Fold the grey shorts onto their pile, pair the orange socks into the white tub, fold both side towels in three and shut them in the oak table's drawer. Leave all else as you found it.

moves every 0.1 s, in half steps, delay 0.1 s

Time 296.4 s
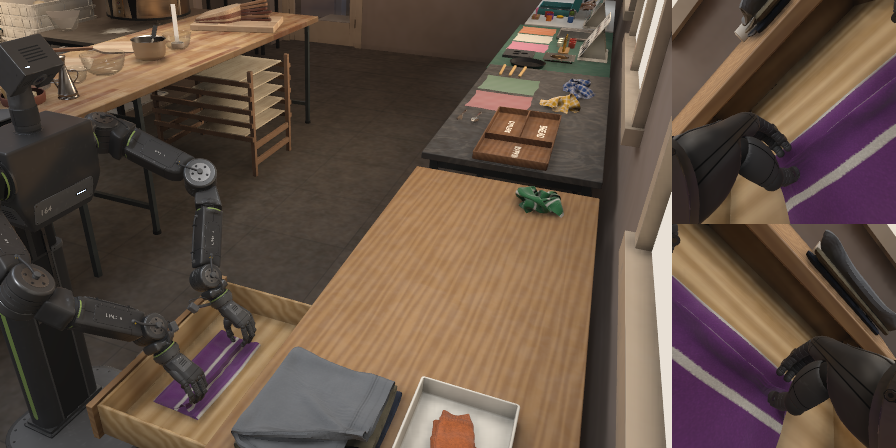C529 R411773524501600500591499458022t513522604i517557605m503556605r489557602l477559592e335683508 L433773571500600500409500543021t512477604i518443605m504443605r490443602l477441592e404679639

hold
hold
L500498500
L502498499
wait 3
R492498503 L493500505
R489498505 L489500505
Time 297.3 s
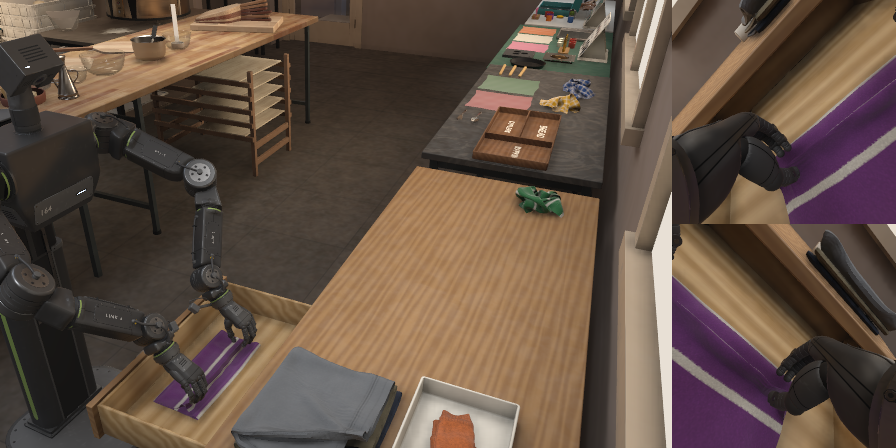C529 R411773524501600500591499458022t513522604i517557605m503556605r489557602l477559592e335683508 L434773571500600500409500543021t512477604i518443605m504443605r490443602l477441592e404680638

R486498507 L486500507e501496502
R486498507 L486500507
R481500508 L482500510
R480504509 L480502509
R478508510 L480506509
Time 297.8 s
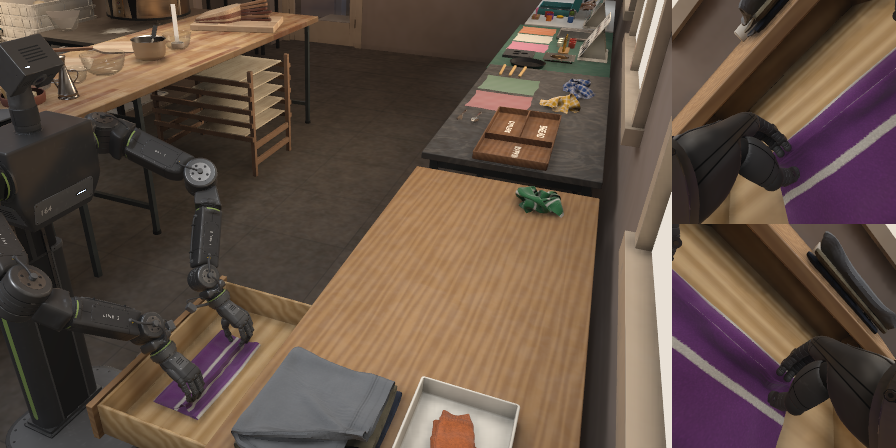C529 R409773525501600499591499458022t513522604i517557605m503556605r489557602l477559592e333684507 L431773572500600500409500543021t512477604i518443605m504443605r490443602l477441592e404679639

R481512511 L480512509
R486514507 L486516507
R489516505 L489516505
R494512502 L495512503
R497510502 L497510502
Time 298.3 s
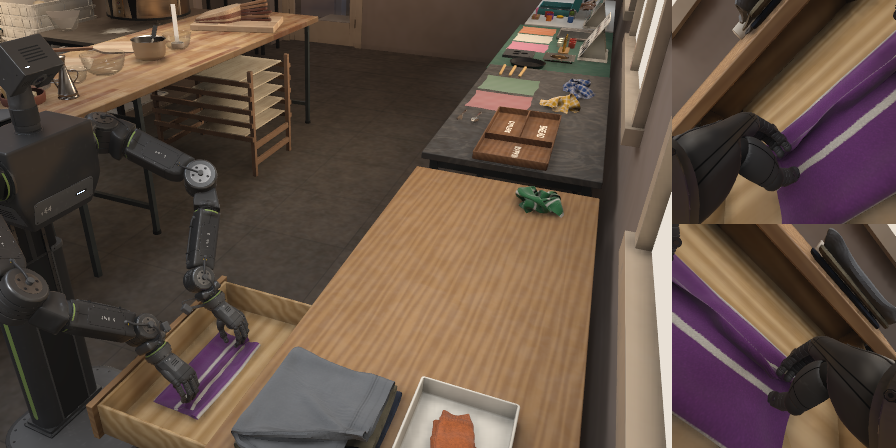C529 R405776526501600500591499458022t513522604i517556605m503556605r489557602l477559592e331686506 L428776574500600500410500543021t512477604i518443605m504443605r490443602l477441592e404681640

hold
hold
hold
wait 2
R498500501 L498500501
R498504501 L498502501
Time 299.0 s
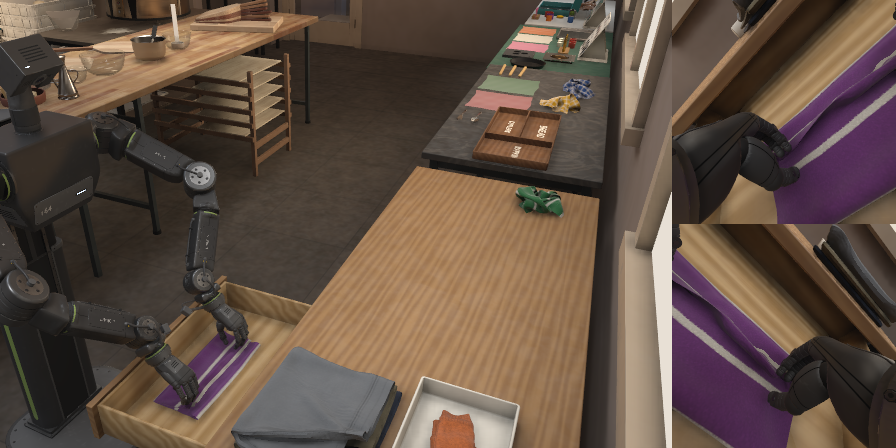C529 R405777527501600500591499458022t513522604i517556605m503556605r489557602l477559592e331687507 L428777574500600500409500543021t512477604i518443605m504443605r490443602l477441592e403683640

R498506501 L498506501
hold
R498502501 L500504500
L500502500
R498502501 L498502501
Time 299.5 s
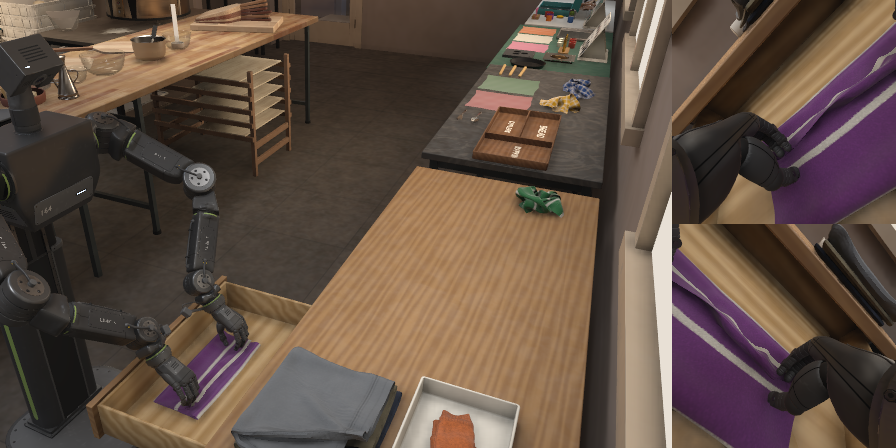C529 R405778527501600500591499458022t513522604i517557606m503556605r489557602l477559592e331687507 L428778574500600500410500543021t512477604i518443605m504443605r490443602l477441592e403683640

L498502501
R498502501i501500500m500501501 L498502501
L498504501
Li500500501
Lm499500501
Ri499500500m501501500
hold
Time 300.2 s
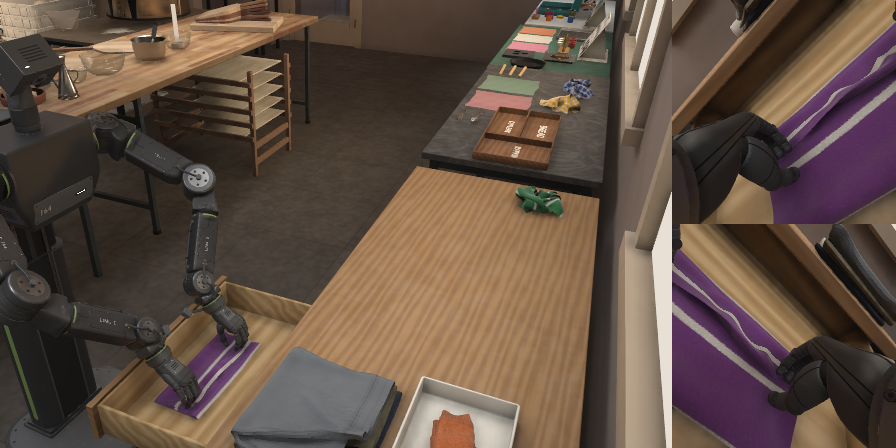C529 R405778527501600500591499458022t513522604i518557606m503556605r489557602l477559592e331688508 L428779574501600500409500543021t512478604i518444605m503444605r490443602l477441592e402684640

Li500499500
hold
Li500498500
Rm499501501
hold
R500500500t500494501i501506500m499508501r500506500l500506500 Lt500506500i501492500m501493500r500494500l500494500
R502500499t500488500i500512500m500515500r500510500l500510500 L501502502t500512500i501484500m501485500r500490500l500489500
R505500497t500485500i500515500m500520500r500514500l500515500 L504502499t500516500i501477499m501478499r500486500l500487500
R505500497m500519499r500511500 L506502498i500479499m500480499r500489500
R506502498m500514499 L506502498i500485498m500486499
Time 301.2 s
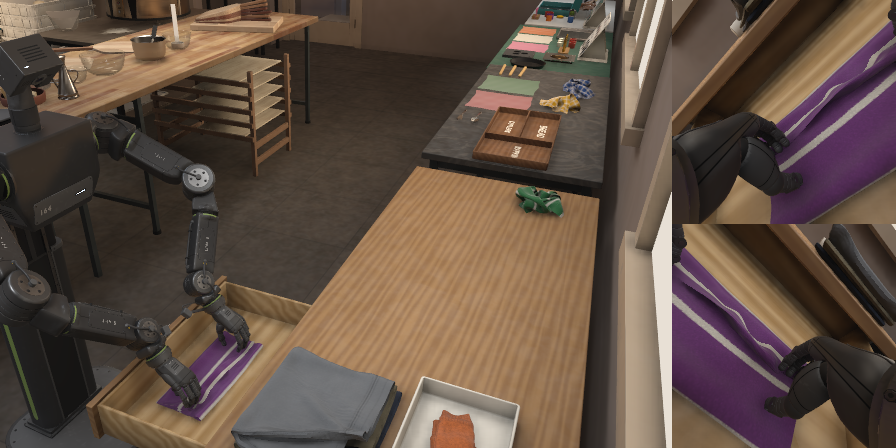C529 R405779526501600499591499458044t513512605i518568606m503569605r489567602l477569592e332688508 L428779574500600500410500543044t512487604i518431605m504431605r490434602l477431592e402684639

R506500498m500509499 L506500498t501505500l500497500
R506500498m500504499 L506500498i500500501
R506500498m500501500 L506500498i500508502m500499501
R506500498t500505500i500499500m500499501r500498500l500499500 L506502498t500494500r500501500l500501500
R506500498t501511500i500496500m500496501 L506500498t500485499i499511501m499505501
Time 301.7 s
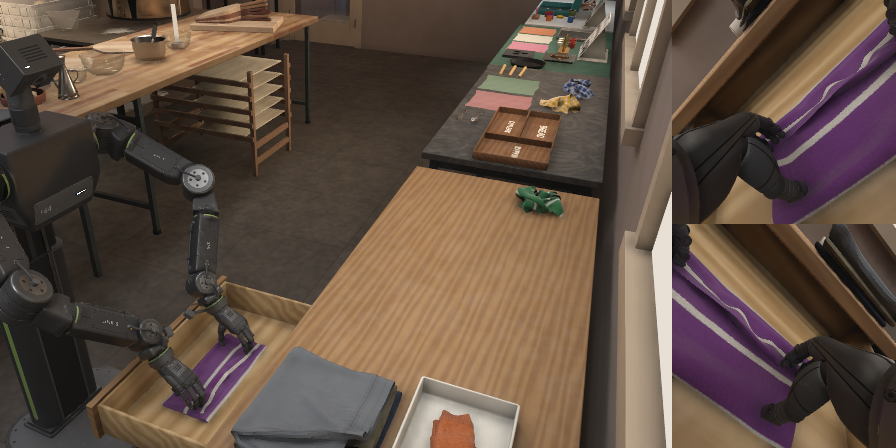C529 R407779526501600500591499458059t512506604i517573606m503582604r489573602l477574592e332688509 L430779573500600500410500543064t513496604i518419605m504419604r490428602l477426592e402684639

R505500497t501516499i500494500m500494501 L506502498t501475497i499514500m499508501
R505500497i500494500m500494501r500498500l499500499 L506502498t501475495i499515499m500509500r500501500l500499499
R503502498t500507499m500494500r500496500l499498499 Lt501487498i500510499m500508500r500504500l500502499
R502502499t500502500i500496500m500495500r500494500l499497499 Lt500497500i500507499m500507500r500507500l499505499
Rt499499501m500495500r500494500l499496499 Lt499504502m500506500r500508500l499506499
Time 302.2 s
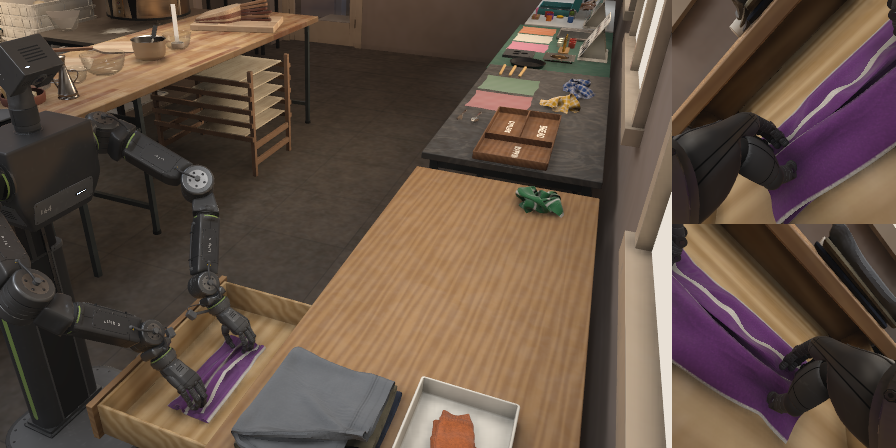C529 R408779525501600500591499458037t513521604i517567606m503575605r489570602l478570593e333688509 L431779572500600500409500543024t514469601i517436605m504429605r490430602l478431593e402684638

R498500501r500495500l499497499 Lt499505502i500502500r500507500l499505498
Rt500499500m500497500r500496500 L498500501r500505500l500503499
Rt500499500i500498500m500497500r500497500l500498500 Lt500504501
Rl500498500 Lr500502500l500501500
Rt500499500 Lt500503501i500499501l500501500
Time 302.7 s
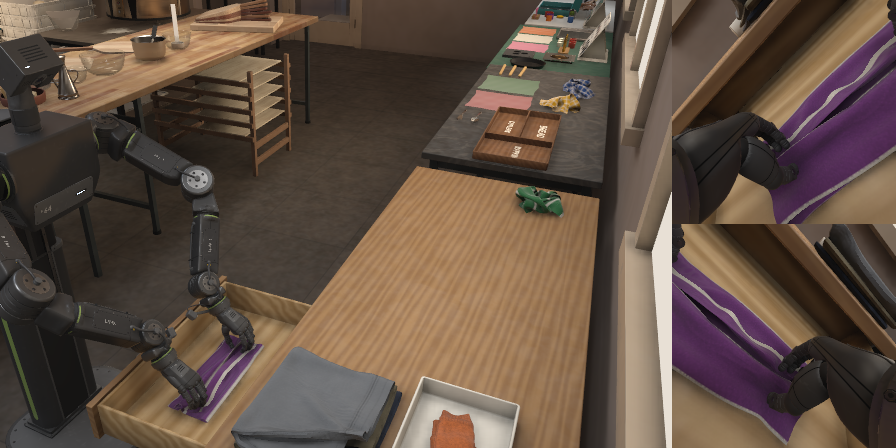C529 R409779525501600499591499458035t513520604i517564606m503571605r489562602l477564592e333688510 L431779572500600500410500543025t513474603i517439605m504434604r490440602l477438592e402684638

Rr500499500
Lt500502501m500500501
Lm500501501r500501500l500501500
L499502503
Rt500499500 Lr500501500l500501500
Li501500500r500501500
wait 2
L497502502
L497500502
R497498499
hold
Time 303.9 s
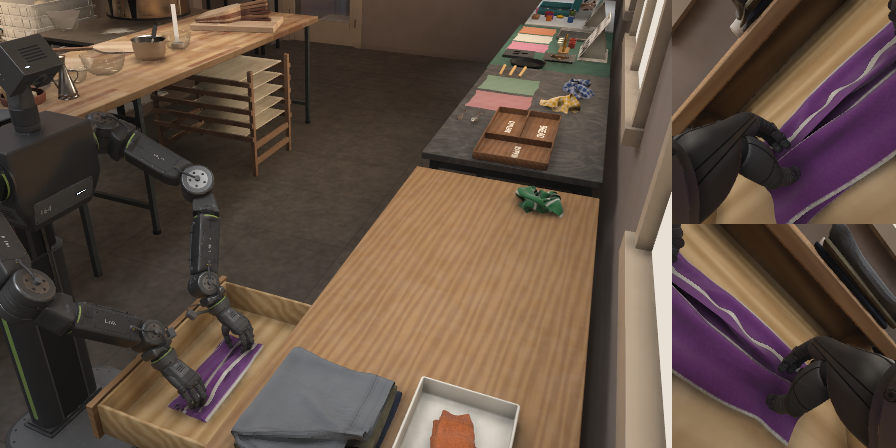C529 R409779525501600499591499458036t513519604i518563606m503570605r489561602l477563592e333688510 L431779572500600500410500543028t513478605i518439605m504435605r490442602l477440592e402684638

L498498501
R498498501
R498496501
L498496501l500501500
R498494501
R498494501 L498494501
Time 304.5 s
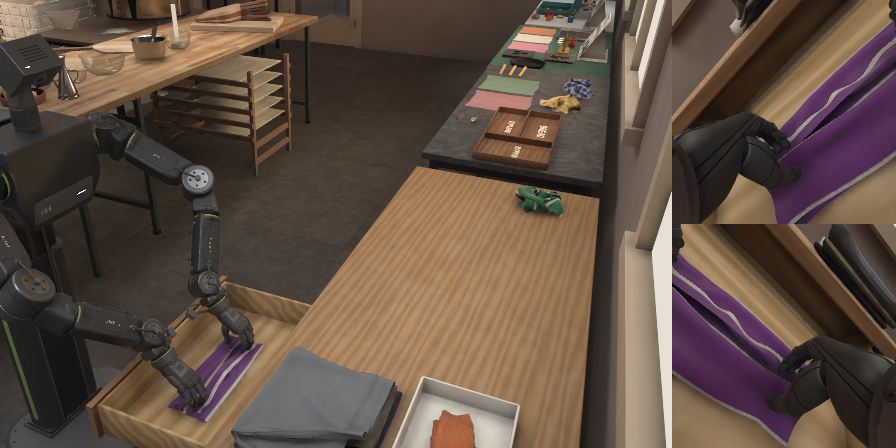C529 R409778525501600500591499458035t513519604i518563606m503570605r489561602l477563592e333688509 L431778572500600500410500543028t513478605i518439605m504435605r490442602l477441592e402684638

R498492501 L498494501
R498490501 L498490501r500501500
R498488501 L498488501
R498484501t500494500i500503500m500496500r500505500l500505500 L498482501
R498478501t500489500i500509500m500502500r500511500l500511500 L498476501
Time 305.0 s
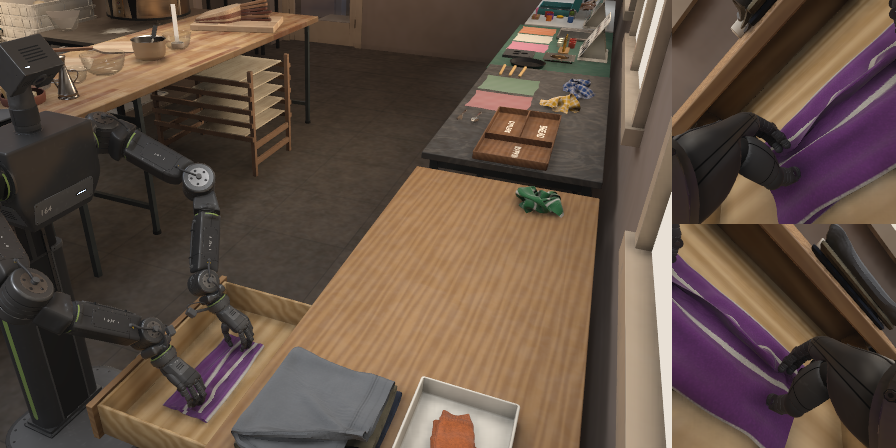C529 R409777525501600500591499458035t513518604i518563606m503569605r489561602l477563592e333687508 L431777572500600500410500543028t513478605i518439605m504435605r490443602l477441592e402683639

R498468501t500488500i500510500m500504500r500511500 L498468501t499508500i499497500r500492500l500492500
R498458501m500505500 L499460503t499514500i499491500m500494500r500486500l500487500
R498448501l500502500 L498448501t500515500i500489500m500492500r500486500l500486500e516466509
R498438501 L498438501r500491500e518456512
R498444501 L498444501
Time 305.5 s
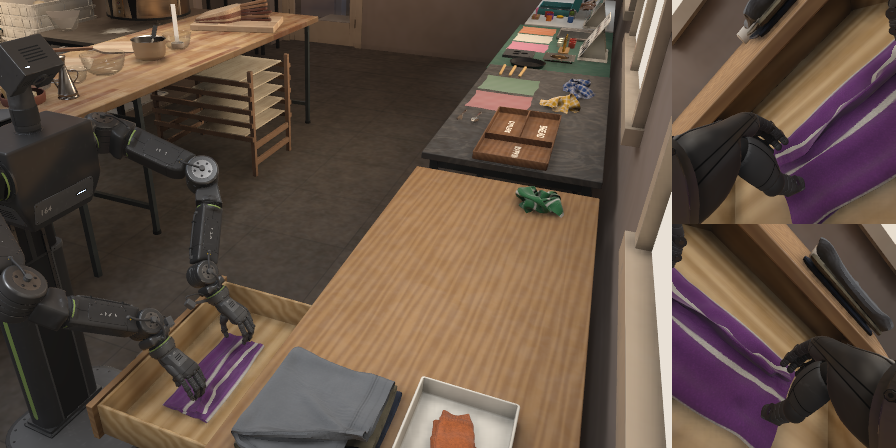C529 R409769525501600500591499458054t513506604i518573606m503573605r489573602l477575592e332683505 L431769572500600500409500543049t512491605i518429605m504429606r490429602l476426592e405678641

R498466501 L498464501i500499500
R498486501
hold
hold
L497508492503500508500
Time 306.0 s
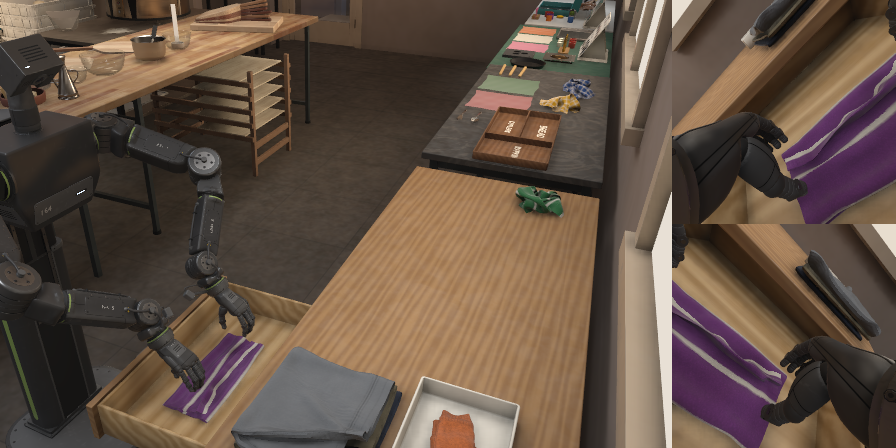C529 R409763525501600500591499458055t513506604i518573606m503573605r489573602l477575592e331679502 L432763572500600500409500543054t513494605i518427605m504427605r490427602l477425592e407673643

L493516483506498515500
L492522474509498520500
L490522471509500520500
L490520471509500520500
L490520475506500520500
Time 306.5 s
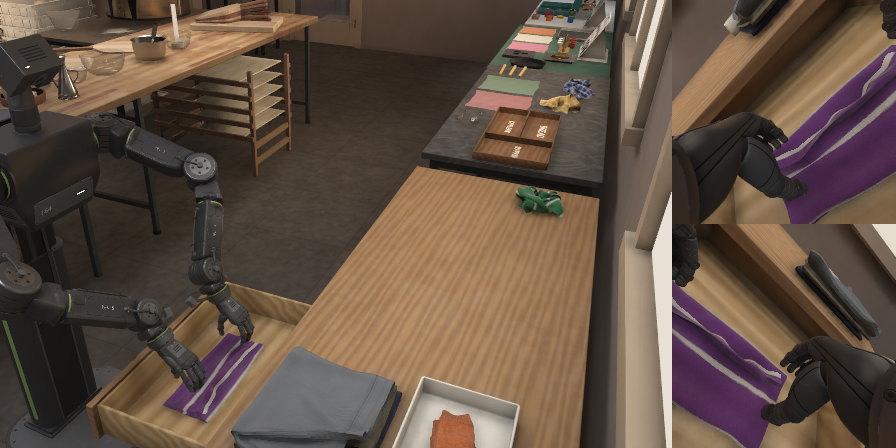C529 R409763525501600500591499458055t513506604i518573606m503573605r489573602l477575592e331679502 L430767568488599506410487542054t513494605i518427605m504427605r490427602l477425592e405675637

L491522484505500514500
L489524495e485530489
L489524502
L490526507
L493524505
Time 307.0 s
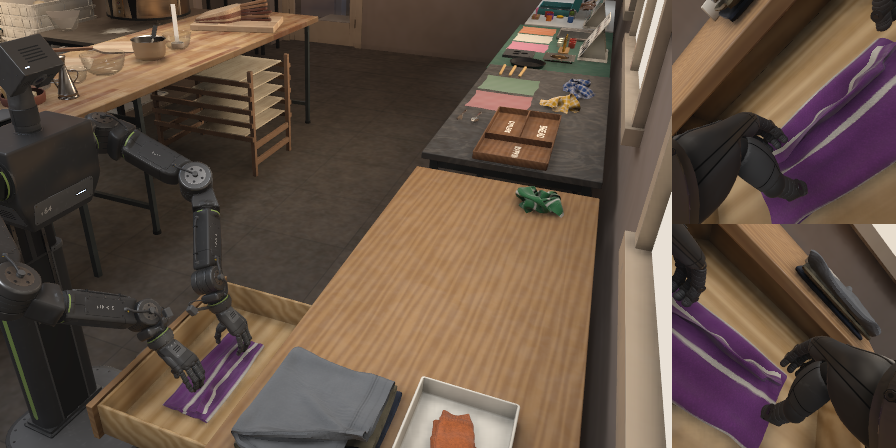C529 R409763525501600500591499458055t513506604i518573606m503573605r489573602l477575592e331679502 L428772565480598509411479541054t513494605i518427605m504427605r490427602l477425592e402679632

L495520503
L497510502
L497504502
hold
hold
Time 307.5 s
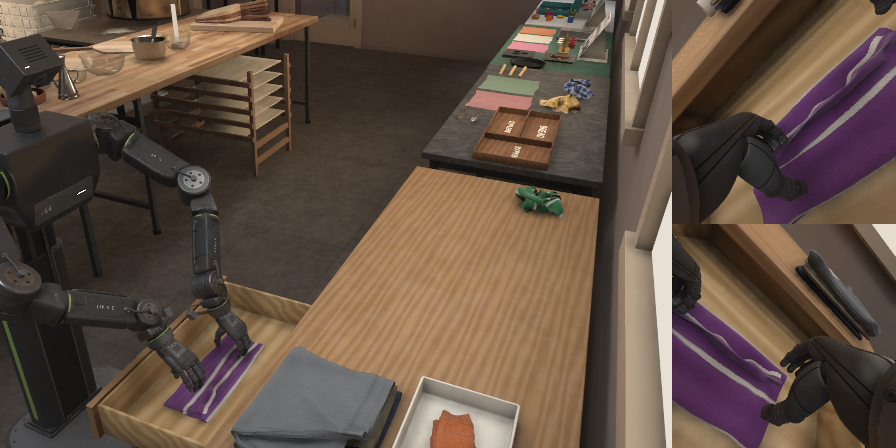C529 R409763525501600500591499458055t513506604i518573606m503573605r489573602l477575592e331679502 L427776566481598509411479541054t513494605i518427605m504427605r490427602l477425592e401682631

hold
L502498499
L508498497
L511498495
L511498495
L511498495
L511498498
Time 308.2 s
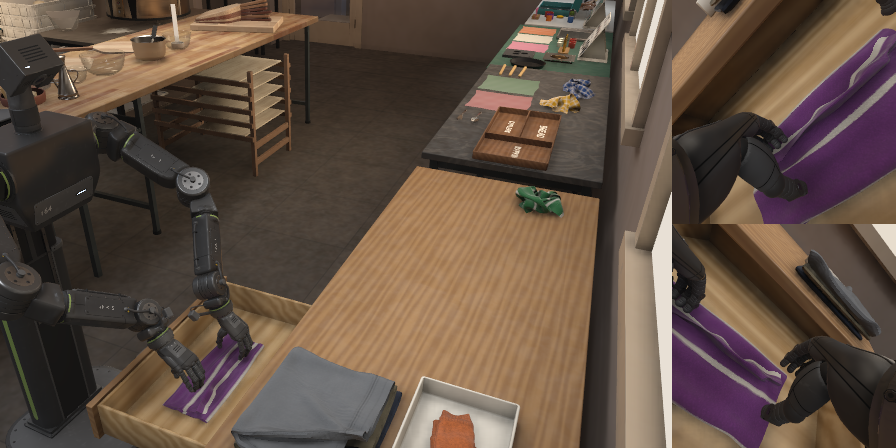C529 R409763525501600500591499458055t513506604i518573606m503573605r489573602l477575592e331679502 L429776565481598509411479541054t513494605i518427605m504427605r490427602l477425592e400683630

L511498498
L511498498
L508498497
hold
hold
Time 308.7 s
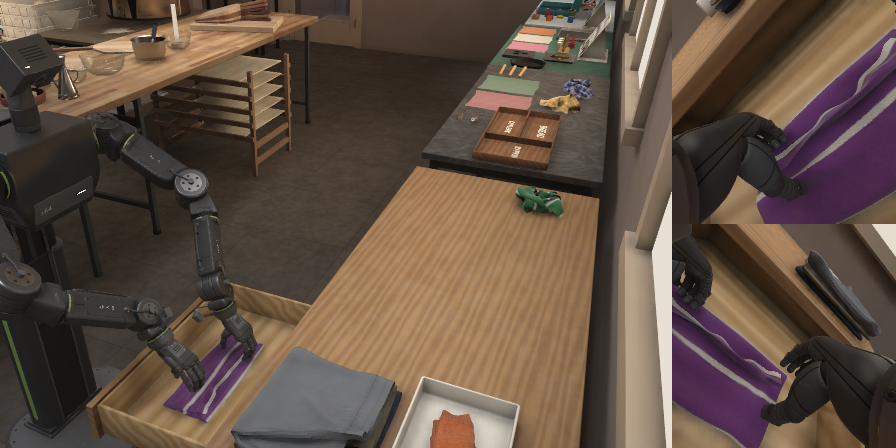C529 R409763525501600500591499458055t513506604i518573606m503573605r489573602l477575592e331679502 L432776564481598509411479541054t513494605i518427605m504427605r490427602l477425592e399684628

hold
R493486490 L494488499
R488474479e494476485 L492480496501500497500
R485464471e487468477 L490472492
R483462468 L488472489
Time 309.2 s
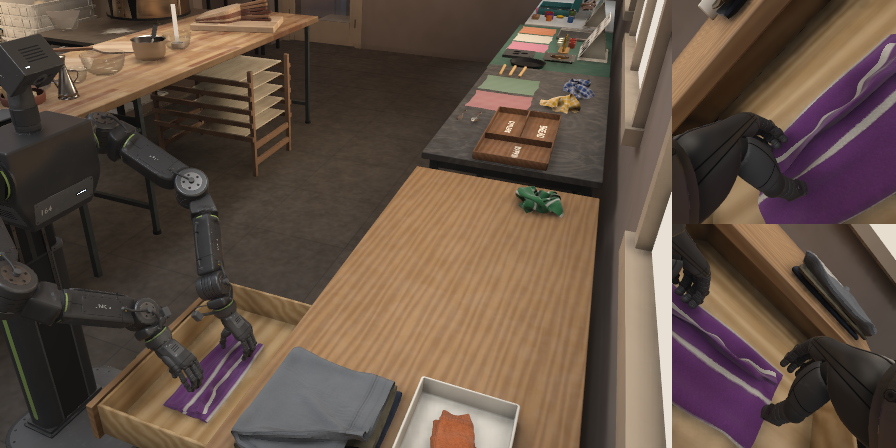C529 R408760523501600500591499458055t513506604i518573606m503573605r489573602l477575592e330677501 L431774563481598509411479541054t513494605i518427605m504427605r490427602l477425592e399683628

R481458465 L480478482
R480454460 L473484475
R479450456 L466490468
R478450457 L464494469
R479450463 L465504478
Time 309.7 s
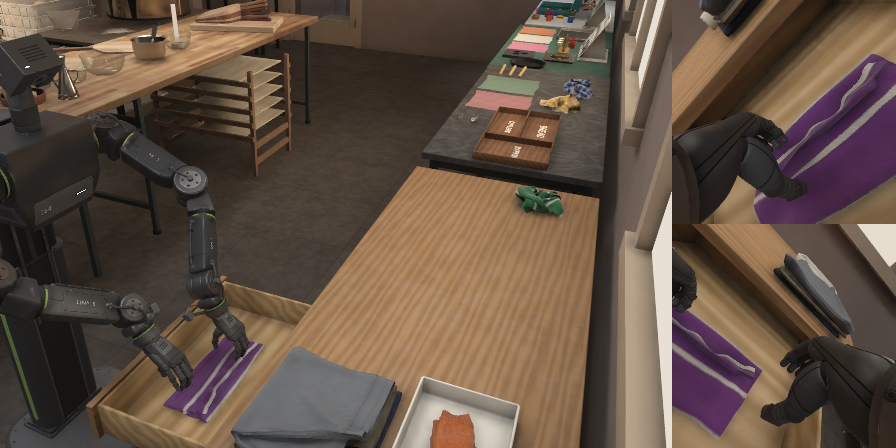C529 R404751514501600500591499458055t513506604i518573606m503573605r489573602l477575592e324670495 L426770558482598509411480541054t513494605i518427605m504427605r490427602l477425592e400681626

R485454471 L468512488
R489460481 L474520498e489510488
R493466486 L479524505
R493474490 L489524505
R495480493 L495522506
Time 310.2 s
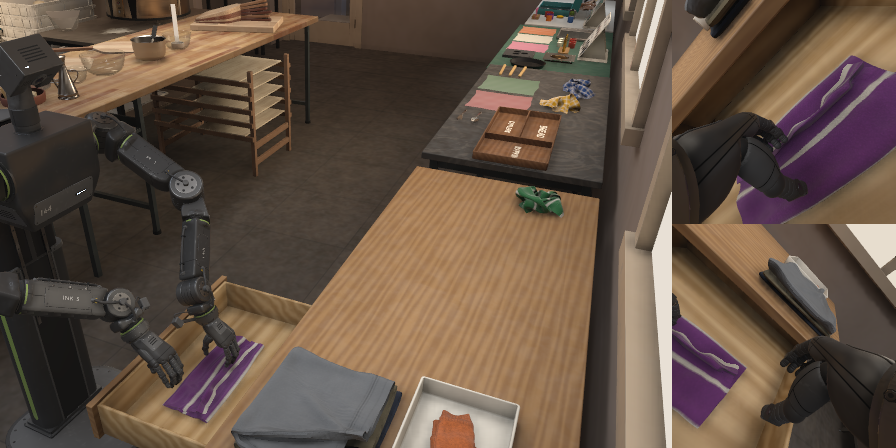C529 R401742508501600500591499458055t513506604i518573606m503573605r489573602l477575592e318664490 L421774555482598509411480541054t513494605i518427605m504427605r490427602l477425592e397682623

hold
R497494499
R498496501 L498500501
hold
hold
hold
